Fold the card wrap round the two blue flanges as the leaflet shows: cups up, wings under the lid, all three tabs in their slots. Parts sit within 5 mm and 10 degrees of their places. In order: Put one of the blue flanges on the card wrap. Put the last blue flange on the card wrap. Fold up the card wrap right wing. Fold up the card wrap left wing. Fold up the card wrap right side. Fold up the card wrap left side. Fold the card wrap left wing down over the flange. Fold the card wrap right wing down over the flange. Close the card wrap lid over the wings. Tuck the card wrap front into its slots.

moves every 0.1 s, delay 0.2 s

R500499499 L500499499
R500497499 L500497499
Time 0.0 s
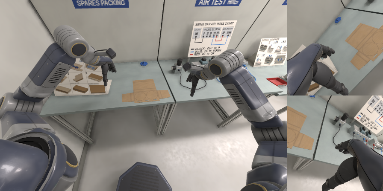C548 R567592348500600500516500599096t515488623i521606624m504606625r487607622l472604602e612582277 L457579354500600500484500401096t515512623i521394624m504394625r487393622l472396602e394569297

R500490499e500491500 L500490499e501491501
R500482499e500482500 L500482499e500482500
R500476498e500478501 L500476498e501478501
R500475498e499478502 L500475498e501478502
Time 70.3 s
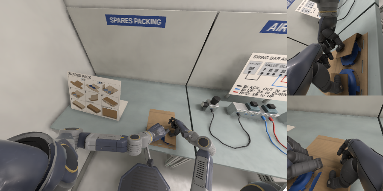C548 R543656317438577517515491598029t516517607i516578607m506544574r490541566l479539560e538631214 L527654307514588545407528475028t516483607i516423608m506456575r490460566l478461560e417614289

L504503492511512509500
Rt500499500 L504503492511512509500
L505504492511512509500
L505504493511512508500
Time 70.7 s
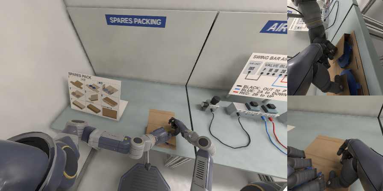C548 R543656317438577517515491598029t516517607i516578607m506544574r490541566l479539560e538631214 L529655304512581558401517497029t516484607i516423608m506456575r490460566l478461560e422611296

L504503492511512508500
L503504494509510507500
L501505497t499500500
L499506499
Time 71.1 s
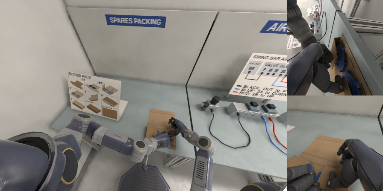C548 R543656317438577517515491598030t516516607i516578607m506544574r490541566l479539560e538631214 L531657301514572568401503517029t517484607i516423608m506456575r490460566l478461560e427609302

Rt500501500 L499505500i499500500
L499505500
hold
hold
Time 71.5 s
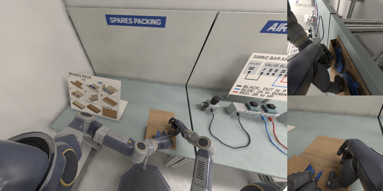C548 R543656317438577517515490598029t516516607i516578607m506544574r490541566l479539560e538631214 L531658302515570569402502519029t516484607i516423607m506456575r490460566l478461560e427609302

R500495502502496498500
R501490505504491495500
R502486507506488493500 Lt501500500
R502485509507486492500 Li500500502
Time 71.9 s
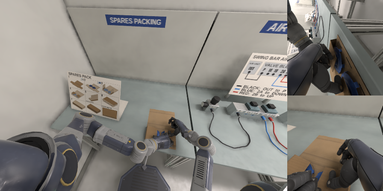C548 R543656317439577516512489599029t516517607i516578607m506544574r490541566l479539560e539631215 L531658302515571569402502519029t515484607i516422607m506456575r490460566l478461560e427609302

R500488512507486491500
R499491515506486491500
R498494514506486492500 Li500500502
R498497512507486492500
